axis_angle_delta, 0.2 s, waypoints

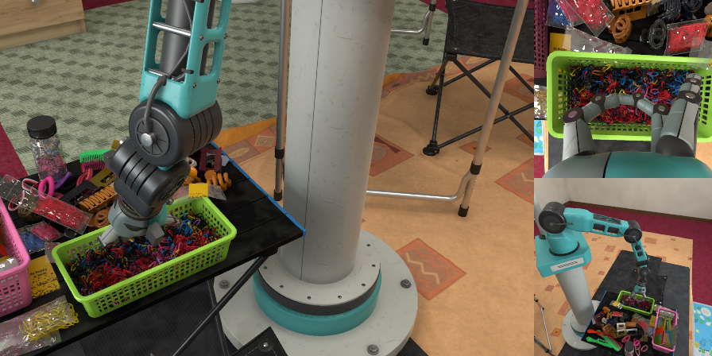R 371 -254 77, -33 -36 -87, -79 61 5, 0, tips 0 -11 108, 19 79 114, 0 0 110, -19 74 118. Camera 990 82 714, -77 -16 -61, -22 98 2

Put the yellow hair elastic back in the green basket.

position: 0.1 -0.1 -2.7; rotation: -0.54 -0.28 -0.79 0.5; thumb: 0.0 0.3 -0.1; index: 0.0 0.0 0.0; middle: 0.0 -0.5 -0.3; ring: 0.0 0.1 0.0
